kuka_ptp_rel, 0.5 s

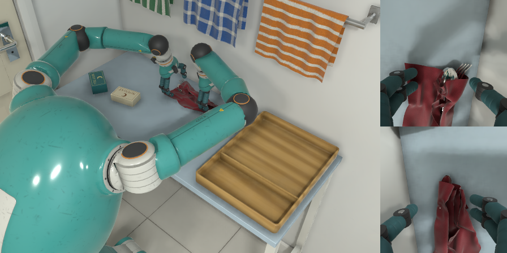R joints 120 46 -76 86 -102 89 68, 622 -70 54, 26 -9 -96, -96 1 -27, 79, tips 0 -49 145, 12 47 147, -12 48 146. L joints 110 58 -69 98 -110 82 66, 626 125 34, 37 -1 -93, 93 -1 37, 79, tips 0 48 145, 12 -48 146, -12 -47 147. Torso joints 310. Base. Camera -294 -730 966, 56 47 -68, 65 -76 1

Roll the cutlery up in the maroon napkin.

R: PTP_REL {A1 -1.22, A2 -1.43, A3 -0.63, A4 -2.85, A5 -1.20, A6 -1.69, A7 -1.39}
R: GRIP(79.6)
L: GRIP(80.0)
